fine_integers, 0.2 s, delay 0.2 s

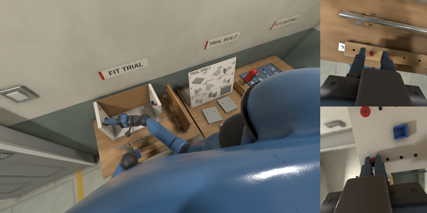R 475 147 214, 33 94 0, 0 0 -100, 10. L 282 73 71, 34 0 -94, 0 -100 0, 36. Base. Camera 91 -28 891, 46 -20 -87, -40 -92 0
47524,14721,21394,-15506,2636,-2667,1037,28208,7257,7128,30909,83,5411,3637,0,0,0

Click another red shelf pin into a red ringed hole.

47526,15725,21422,-15519,2620,-2670,0,28222,7330,7118,30900,85,5407,3637,0,0,0
